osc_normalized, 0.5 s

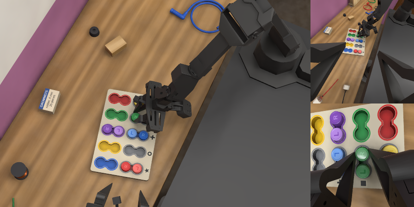R 360 -131 767, 45 22 -87, 45 -89 0, 27. L 256 145 1045, 23 -78 -58, -97 -22 -9, 66. Camera 117 366 2234, 13 -35 -93, -90 -43 3

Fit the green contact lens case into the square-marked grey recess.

[0.004, 0.001, -0.019, -0.003, -0.001, -0.004, -0.26, -0.001, -0.001, 0.002, 0.000, 0.000, 0.000, -1.00]
